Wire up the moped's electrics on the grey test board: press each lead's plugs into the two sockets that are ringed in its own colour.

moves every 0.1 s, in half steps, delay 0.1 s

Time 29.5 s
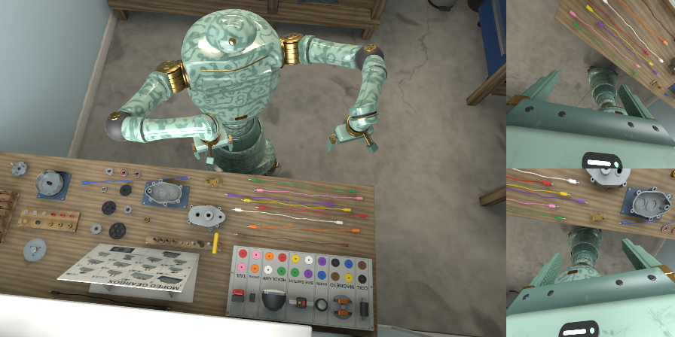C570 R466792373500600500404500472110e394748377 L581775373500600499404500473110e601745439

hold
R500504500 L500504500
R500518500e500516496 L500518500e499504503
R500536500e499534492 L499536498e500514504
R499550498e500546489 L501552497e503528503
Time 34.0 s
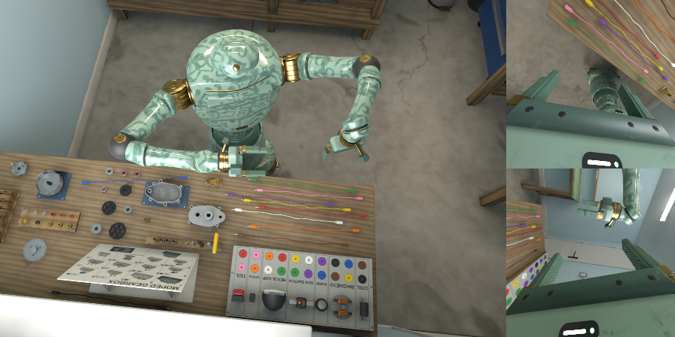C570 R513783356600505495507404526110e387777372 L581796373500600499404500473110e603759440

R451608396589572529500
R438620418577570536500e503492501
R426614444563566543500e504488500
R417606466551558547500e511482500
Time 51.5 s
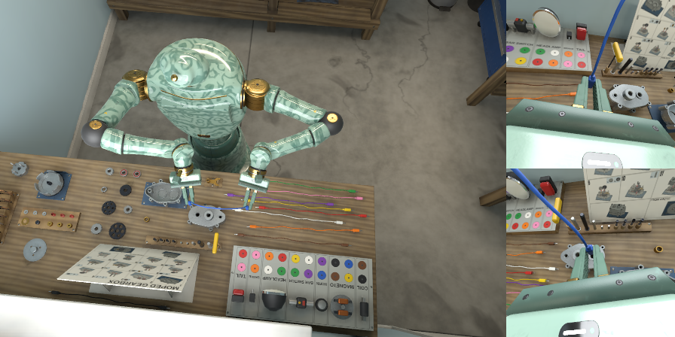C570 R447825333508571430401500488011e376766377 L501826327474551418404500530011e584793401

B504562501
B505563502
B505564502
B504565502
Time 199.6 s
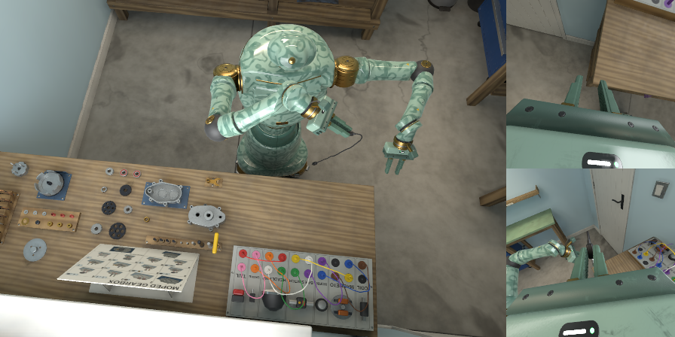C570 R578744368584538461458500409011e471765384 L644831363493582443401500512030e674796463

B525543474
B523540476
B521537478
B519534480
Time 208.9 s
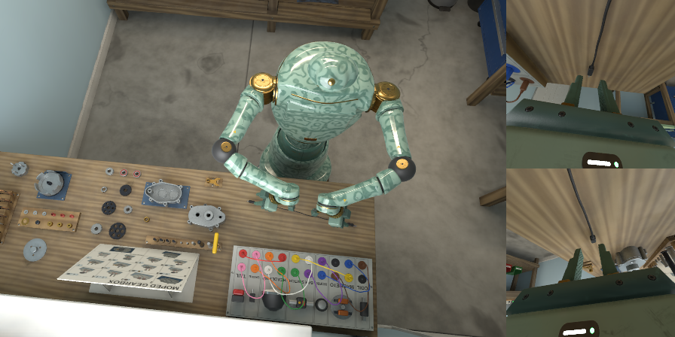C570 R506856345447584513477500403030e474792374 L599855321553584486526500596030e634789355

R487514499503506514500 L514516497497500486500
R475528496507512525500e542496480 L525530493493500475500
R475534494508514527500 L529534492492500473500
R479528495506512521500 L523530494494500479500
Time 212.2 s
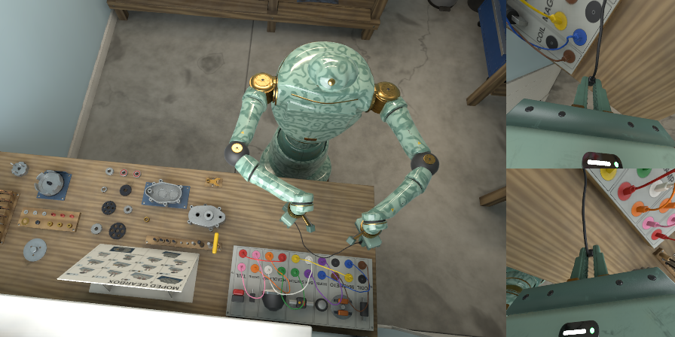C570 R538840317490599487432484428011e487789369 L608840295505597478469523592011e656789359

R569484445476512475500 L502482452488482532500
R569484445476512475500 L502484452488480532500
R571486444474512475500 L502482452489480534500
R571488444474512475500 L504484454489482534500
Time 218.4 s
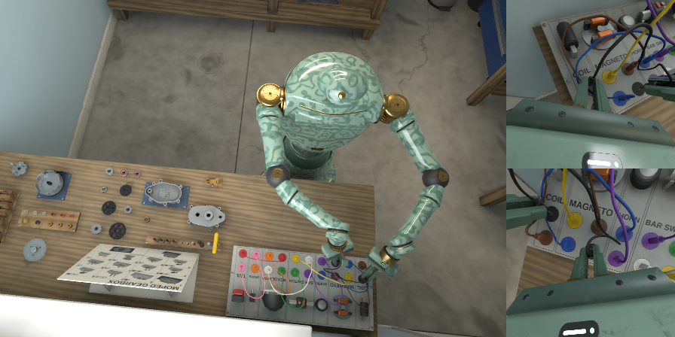C570 R585854279518589458408500462011e524805354 L609852263455571447424500565011e675811353

R501510502 L501510502
R498508501 L500508500
R498508501 L498508501
R498506501 L498506501500500500500
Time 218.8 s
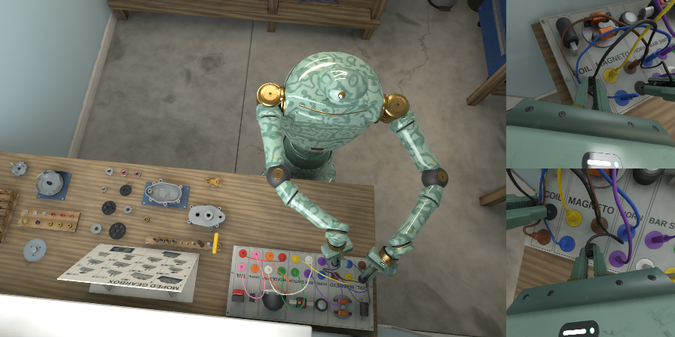C570 R586856279518589458408501462011e524806354 L609853263455571446424500564011e674812353

hold
hold
L498520501
L497532499
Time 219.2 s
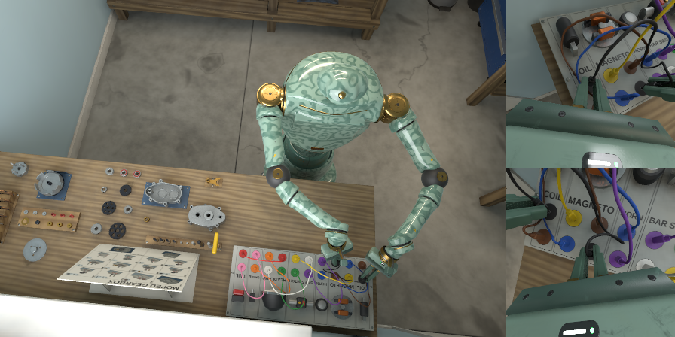C570 R586856279518589458408501462011e524806354 L609854263454571446423500564011e675812353

L496536500
R498506501 L495536498
R499518498 L495536498
R499530498
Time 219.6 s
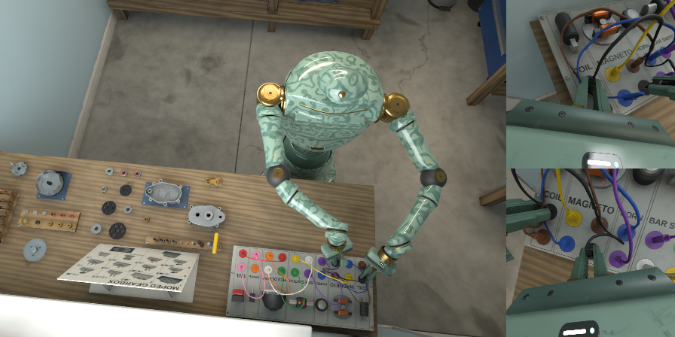C570 R586856279518589457408500462011e525807354 L609856263454569445423500564011e674814353

R500534496 L497522499
R500534496 L497516499
R499534496503500501500 L497510499
R499526496 L496504501
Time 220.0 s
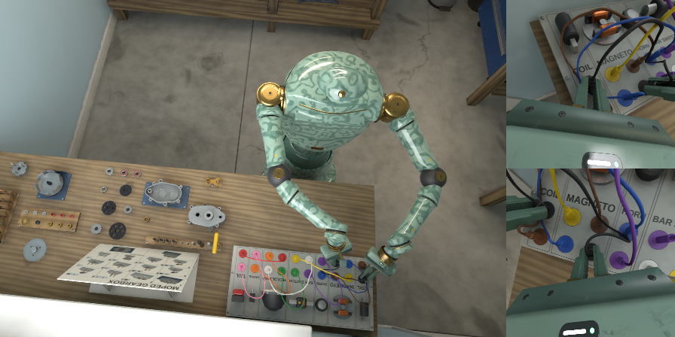C570 R586858279518589457408501462011e525808354 L609856263454570445423500564011e674814353

R497522497 L496500501
R497516499 L496498501
R497510499
R496504501
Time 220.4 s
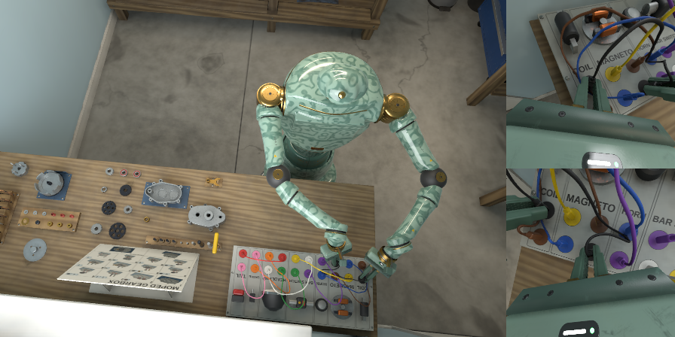C570 R586858279518589458408501462011e525808354 L609856263455571446423500564011e674813353

R496500501
R496498501
L499498503
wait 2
R498498501500500500510 L499498503500500500510
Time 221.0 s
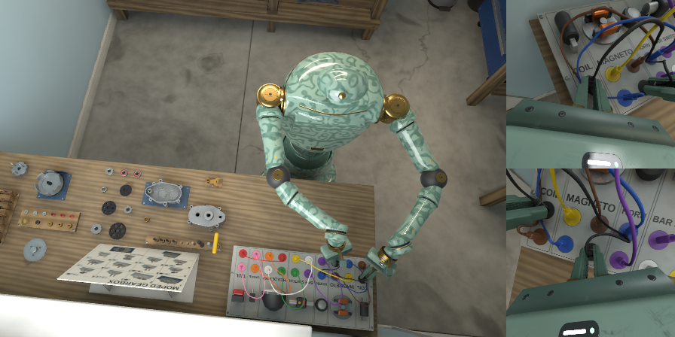C570 R586858279518589458408501462011e525808354 L609856263455571446423500564011e674813353

R496498501500500500509 L499498503500500500509
hold
hold
R498480511 L512484515
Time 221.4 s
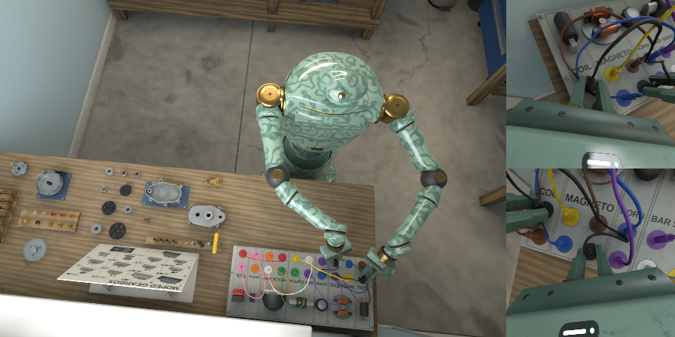C570 R585858279518589458408501462020e524808354 L609856263454571446424500564020e674813353

R490444531e457466494 L529454538
R483424551 L542434561
R481428564 L544436580
R483442570 L541448587
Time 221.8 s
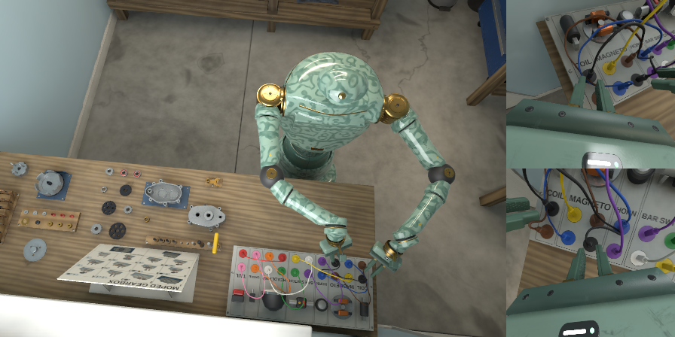C570 R583849285518589458408501462020e516802353 L614848270455571446423500564020e683809357

R482452573 L538454591
R483458576502500499520 L536456591500502500520
R483460576 L535458594
R483460576 L535460596
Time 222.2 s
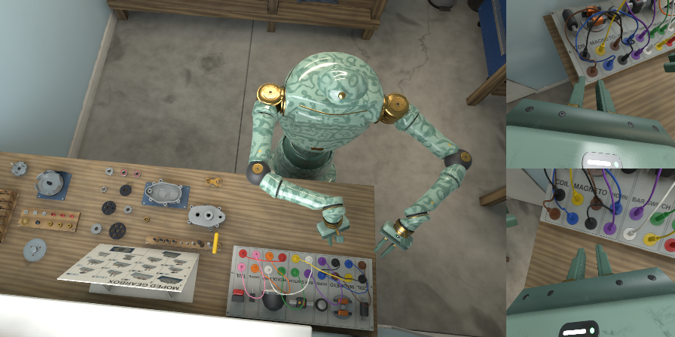C570 R579837301518589457408501462040e502794355 L623837290455571445424501565040e701803374

R484460578 L535460596503500501500
R483462576 L535460594
R485466574 L532464588
R487474558 L526472569
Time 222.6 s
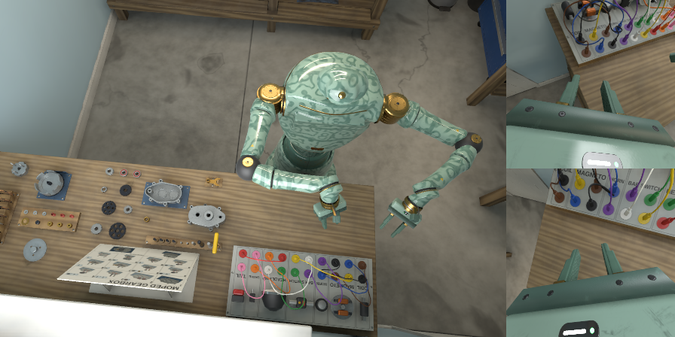C570 R576830315518589457408501462040e496788357 L630830308454571446423500564040e708800386

R493484532 L515484541
R497494514 L504494518
hold
hold
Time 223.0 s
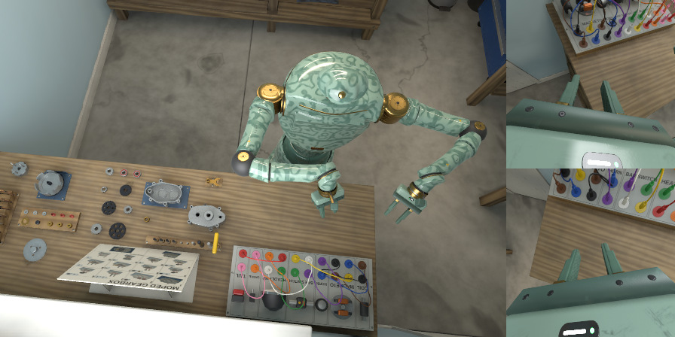C570 R574826323518589458408500462040e493784358 L633826318454571446424500564040e712798395

hold
hold
hold
hold
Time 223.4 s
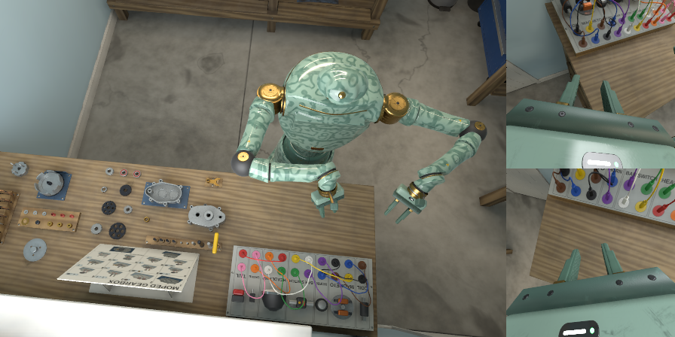C570 R574827323518589458408501462040e493783358 L633826318454571446424500565040e712798395

hold
hold
hold
hold
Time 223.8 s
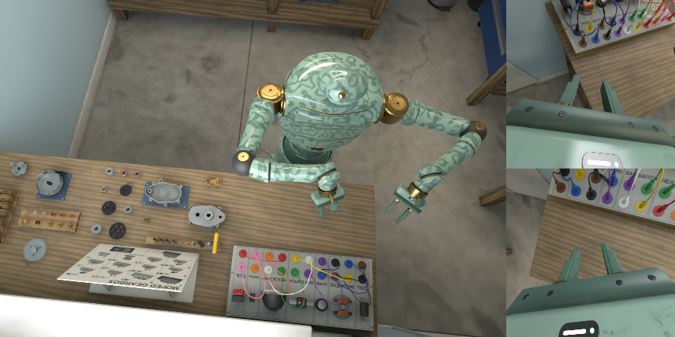C570 R574827323518589458408501462040e493783358 L633826318454571446424500565040e712798395

done
